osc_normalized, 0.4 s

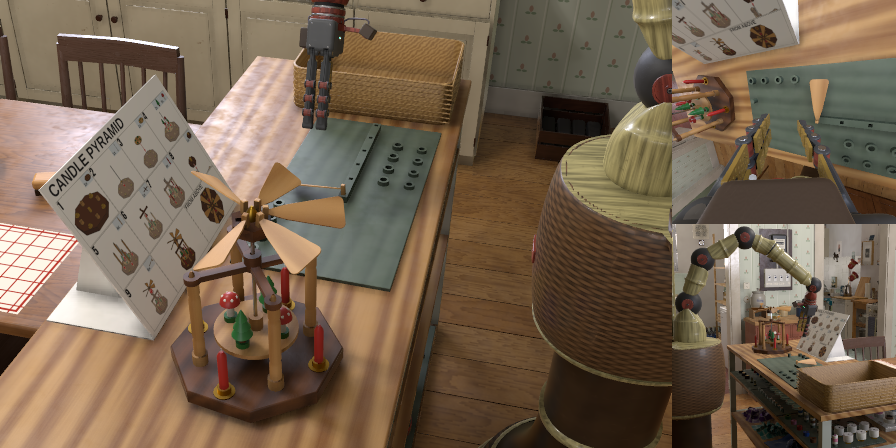R 636 -34 199, -2 42 -91, -3 -91 -42, 44. Base. Camera 308 1301 907, 17 -80 -57, -97 -22 2

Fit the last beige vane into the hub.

[0.027, -0.242, -0.522, -0.005, 0.002, 0.227, 0.33, 0.000, 0.000, 0.000]
